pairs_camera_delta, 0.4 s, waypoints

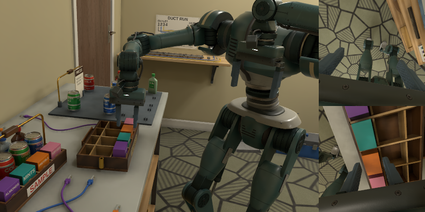R -109 57 952, -7 94 34, -100 -9 4, 45. L 260 -51 788, -6 93 35, -66 -30 68, 110. Base. Camera 1304, 6 -93 -35

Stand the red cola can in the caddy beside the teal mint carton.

R: position x=-30 y=-78 z=+51 rotation rx=-1.9 ry=+6.8 rz=+3.8 grip=+22 | L: position x=+0 y=+0 z=+0 | base forward=+0 left=+0 turn_left=+0.0
